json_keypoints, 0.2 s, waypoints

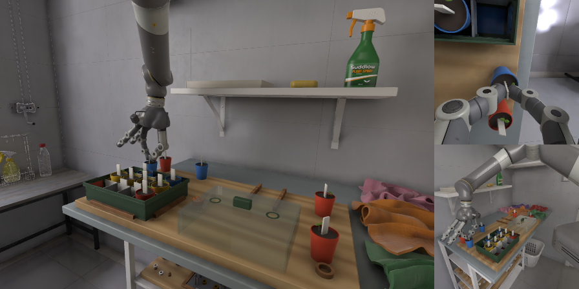R 433 514 102, -9 12 -99, -62 77 15, 0, tips 0 -13 176, 30 123 158, 0 10 179, -30 125 157. Base. Camera 326 -269 294, 42 89 -19, 91 -42 3
{"arm": {"points": [444.0, 499.7, 220.2, 438.9, 506.7, 100.1, 426.6, 522.2, 103.2], "thumb": [0.0, -12.9, 176.1], "index": [30.3, 123.2, 158.4], "middle": [0.0, 10.4, 178.7], "ring": [-30.3, 124.5, 156.9]}, "base": [0.0, 0.0, 0.000]}

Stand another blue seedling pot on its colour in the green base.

{"arm": {"points": [444.1, 499.9, 224.9, 439.0, 507.0, 104.8, 426.6, 522.4, 107.9], "thumb": [0.0, -7.9, 173.2], "index": [30.3, 122.2, 159.4], "middle": [0.0, 0.4, 173.7], "ring": [-30.3, 120.5, 161.0]}, "base": [-0.1, 0.0, 0.000]}
